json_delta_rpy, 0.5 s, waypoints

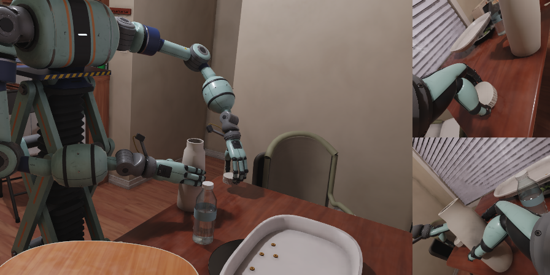R 457 135 874, 0 94 -34, 100 1 0, 88, tips 15 -6 124, 21 95 127, 4 100 125, -13 100 122. L 504 371 793, 1 0 -100, -78 63 -1, 58, tips 15 -11 125, 21 -84 125, 4 -83 125, -12 -78 122. Camera 1022 -782 1306, -47 84 -28, 86 51 9

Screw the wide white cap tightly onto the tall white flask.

{"right": {"position": {"x": -0.4, "y": 17.3, "z": -3.1}, "rotation": {"roll": -0.1, "pitch": 0.0, "yaw": -0.1}, "grip": 0.63, "thumb": {"thumb_x": 0.3, "thumb_y": 19.6, "thumb_z": 1.0}, "index": {"index_x": 0.1, "index_y": -5.7, "index_z": -0.4}, "middle": {"middle_x": 0.1, "middle_y": -9.3, "middle_z": 0.0}, "ring": {"ring_x": 0.0, "ring_y": -8.8, "ring_z": 0.0}}, "left": {"position": {"x": -2.3, "y": -15.9, "z": 78.3}, "rotation": {"roll": -0.6, "pitch": 0.4, "yaw": 11.0}, "grip": 0.45, "thumb": {"thumb_x": 0.9, "thumb_y": -13.8, "thumb_z": -1.3}, "index": {"index_x": -0.9, "index_y": 8.7, "index_z": 0.2}, "middle": {"middle_x": 0.4, "middle_y": 4.2, "middle_z": -0.4}, "ring": {"ring_x": 0.0, "ring_y": 0.2, "ring_z": 0.0}}}
